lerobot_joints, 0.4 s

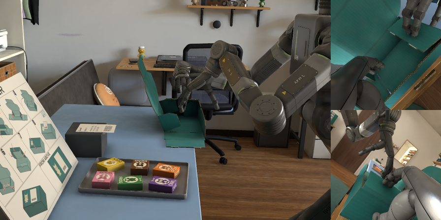R joints 34 21 -14 75 101 -86 -74, 479 -105 933, 0 64 -76, 0 76 64, 62, tips 15 9 124, 24 85 125, 6 87 126, -10 40 66, -21 40 59. L joints 47 22 -48 115 34 -103 46, 429 58 947, -14 3 -99, -97 21 14, 96, tips 15 15 122, 21 -109 123, 4 -110 124, -12 -108 120, -28 -107 100. Torso joints 325. Base. Camera 517 1486 1341, 2 -96 -27, -100 -3 3
{"right_j1.pos": 34.5, "right_j2.pos": 20.9, "right_j3.pos": -14.3, "right_j4.pos": 75.0, "right_j5.pos": 101.1, "right_j6.pos": -85.8, "right_j7.pos": -74.5, "right_grip.pos": 65, "right_thumb_x.pos": 15.4, "right_thumb_y.pos": 8.6, "right_thumb_z.pos": 124.4, "right_index_x.pos": 24.0, "right_index_y.pos": 84.7, "right_index_z.pos": 125.5, "right_middle_x.pos": 6.5, "right_middle_y.pos": 87.1, "right_middle_z.pos": 126.0, "right_ring_x.pos": -10.0, "right_ring_y.pos": 40.0, "right_ring_z.pos": 65.6, "right_little_x.pos": -21.2, "right_little_y.pos": 39.5, "right_little_z.pos": 59.1, "left_j1.pos": 47.4, "left_j2.pos": 22.2, "left_j3.pos": -48.2, "left_j4.pos": 114.8, "left_j5.pos": 33.6, "left_j6.pos": -103.1, "left_j7.pos": 46.2, "left_grip.pos": 100, "left_thumb_x.pos": 15.4, "left_thumb_y.pos": 14.6, "left_thumb_z.pos": 121.8, "left_index_x.pos": 21.0, "left_index_y.pos": -108.7, "left_index_z.pos": 122.6, "left_middle_x.pos": 3.9, "left_middle_y.pos": -109.8, "left_middle_z.pos": 123.6, "left_ring_x.pos": -12.4, "left_ring_y.pos": -108.3, "left_ring_z.pos": 120.0, "left_little_x.pos": -27.9, "left_little_y.pos": -107.2, "left_little_z.pos": 100.4, "t1.pos": 324.9, "forward.pos": 0.0, "left.pos": 0.0, "turn_left.pos": 0.0}

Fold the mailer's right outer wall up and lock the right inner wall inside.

{"right_j1.pos": 34.4, "right_j2.pos": 21.0, "right_j3.pos": -14.5, "right_j4.pos": 75.0, "right_j5.pos": 100.9, "right_j6.pos": -85.9, "right_j7.pos": -74.3, "right_grip.pos": 62, "right_thumb_x.pos": 15.5, "right_thumb_y.pos": 8.6, "right_thumb_z.pos": 124.4, "right_index_x.pos": 22.9, "right_index_y.pos": 83.7, "right_index_z.pos": 125.4, "right_middle_x.pos": 6.4, "right_middle_y.pos": 82.0, "right_middle_z.pos": 124.8, "right_ring_x.pos": -10.0, "right_ring_y.pos": 40.0, "right_ring_z.pos": 65.3, "right_little_x.pos": -21.8, "right_little_y.pos": 39.5, "right_little_z.pos": 59.2, "left_j1.pos": 52.3, "left_j2.pos": 21.3, "left_j3.pos": -45.5, "left_j4.pos": 107.1, "left_j5.pos": 31.3, "left_j6.pos": -107.3, "left_j7.pos": 53.8, "left_grip.pos": 100, "left_thumb_x.pos": 15.4, "left_thumb_y.pos": 23.6, "left_thumb_z.pos": 116.8, "left_index_x.pos": 21.0, "left_index_y.pos": -117.4, "left_index_z.pos": 117.2, "left_middle_x.pos": 4.0, "left_middle_y.pos": -117.7, "left_middle_z.pos": 118.1, "left_ring_x.pos": -12.4, "left_ring_y.pos": -118.3, "left_ring_z.pos": 115.0, "left_little_x.pos": -28.5, "left_little_y.pos": -114.5, "left_little_z.pos": 94.1, "t1.pos": 324.3, "forward.pos": 0.0, "left.pos": 0.0, "turn_left.pos": 0.0}
